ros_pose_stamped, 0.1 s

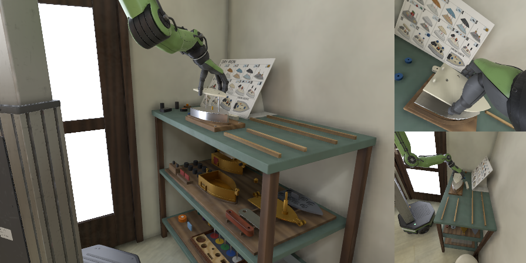R 484 -360 932, 6 6 -100, 75 -66 0, 85, tips 15 -3 125, 21 97 126, 4 95 125, -13 93 122. Base. Camera -547 -669 1050, 91 33 -26, 34 -94 -1
pose: {position: {x: 0.4844, y: -0.3595, z: 0.9323}, orientation: {x: -0.909, y: -0.414, z: -0.039, w: 0.015}}
gripper: {position: 0.0847}
thumb: {thumb_x: 0.0150, thumb_y: -0.0034, thumb_z: 0.1246}
index: {index_x: 0.0205, index_y: 0.0970, index_z: 0.1258}
middle: {middle_x: 0.0038, middle_y: 0.0954, middle_z: 0.1254}
ring: {ring_x: -0.0126, ring_y: 0.0933, ring_z: 0.1218}
base: {forward: 0.0000, left: 0.0000, turn_left: 0.000}

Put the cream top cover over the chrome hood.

pose: {position: {x: 0.4836, y: -0.3591, z: 0.9284}, orientation: {x: -0.909, y: -0.414, z: -0.038, w: 0.015}}
gripper: {position: 0.0699}
thumb: {thumb_x: 0.0150, thumb_y: 0.0063, thumb_z: 0.1258}
index: {index_x: 0.0204, index_y: 0.0910, index_z: 0.1268}
middle: {middle_x: 0.0041, middle_y: 0.0924, middle_z: 0.1254}
ring: {ring_x: -0.0124, ring_y: 0.0906, ring_z: 0.1215}
